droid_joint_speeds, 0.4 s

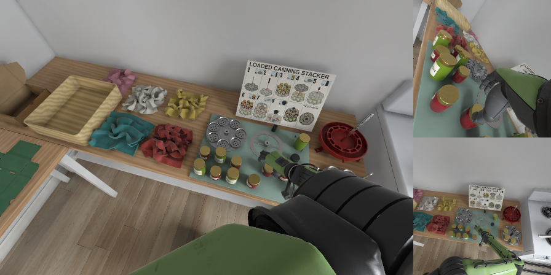R joints -41 48 98 -9 36, 306 -406 111, 22 -13 -97, 97 16 19, 59, tips 15 10 124, 24 84 126, 7 84 125, -10 40 66. Torso joints 912. Base. Head -25 57. Camera 113 -30 853, 49 -23 -84, -42 -91 0

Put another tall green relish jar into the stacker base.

[0.32, -0.56, 0.65, -1.28, -0.32, 0.38, 0.000, 0.000, 0.000, 0.000, 0.000, 0.000, 0.000, 0.000, 0.000, 0.000, 0.000, 0.000, 0.000, 0.000, 0.000, 0.000, 0.00, 0.00]
